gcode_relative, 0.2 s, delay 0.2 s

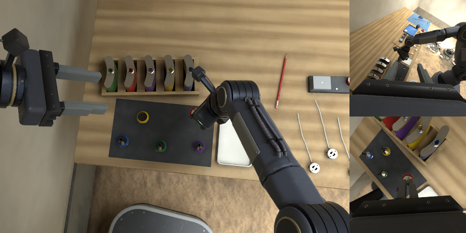R 547 -12 104, -1 30 -95, 87 -47 -15, 7. L 460 170 451, 27 -76 -59, -85 -48 24, 52. Camera 336 4 1030, 20 5 -98, 24 -97 0

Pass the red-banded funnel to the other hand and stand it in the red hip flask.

T1 G91 G1 X4.7 Y4.5 Z12.1 A8.1 B0.2 C-0.6 S0.0
T2 G91 G1 X29.6 Y-3.9 Z-30.7 A-3.6 B3.4 C-0.6 S52.5
